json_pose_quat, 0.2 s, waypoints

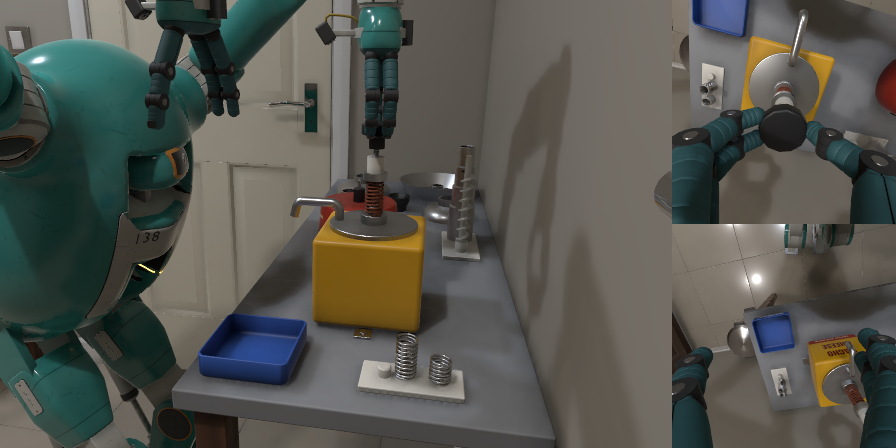R 328 -168 301, 0 -1 -100, 0 100 -1, 126, tips 0 -75 146, 12 74 147, -12 74 147. L 518 -21 277, 1 0 -100, -32 95 0, 34, tips 0 26 145, 12 -25 146, -12 -25 146. Camera 690 -731 368, -29 91 -31, 95 31 1
{"right": {"position": [0.328, -0.168, 0.301], "rotation": [0.001, 0.001, 1.000, -0.004], "gripper": 0.126, "thumb": [0.000, -0.075, 0.146], "index": [0.012, 0.074, 0.147], "middle": [-0.012, 0.074, 0.147]}, "left": {"position": [0.518, -0.021, 0.277], "rotation": [0.005, -0.162, 0.987, 0.001], "gripper": 0.034, "thumb": [0.000, 0.026, 0.145], "index": [0.012, -0.025, 0.146], "middle": [-0.012, -0.025, 0.146]}}

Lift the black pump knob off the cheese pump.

{"right": {"gripper": 0.112, "thumb": [0.000, -0.063, 0.146], "index": [0.012, 0.062, 0.147], "middle": [-0.012, 0.062, 0.147]}, "left": {"position": [0.517, -0.018, 0.294], "gripper": 0.019, "thumb": [0.000, 0.003, 0.136], "index": [0.012, -0.007, 0.141], "middle": [-0.012, -0.007, 0.141]}}
